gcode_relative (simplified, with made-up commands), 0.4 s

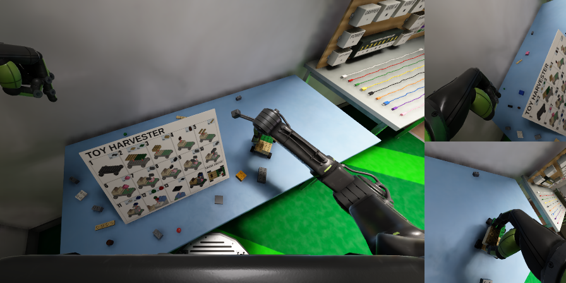R 533 -190 852, 0 0 -100, 90 -43 0, 43, tips 15 17 124, 24 75 125, 6 75 125, -10 43 56, -22 41 51. L 396 358 1171, 0 -1 -100, -99 17 0, 0, tips 21 -43 81, 18 -44 123, 6 -43 75, -10 -40 66, -22 -39 60. Base. Head 0 54. Camera 95 1 1415, 59 0 -81, 0 -100 0

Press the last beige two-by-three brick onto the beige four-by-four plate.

T1 G91 G1 X-6.9 Y-10.4 Z-24.0 A0.0 B0.0 C-0.2 S27.9
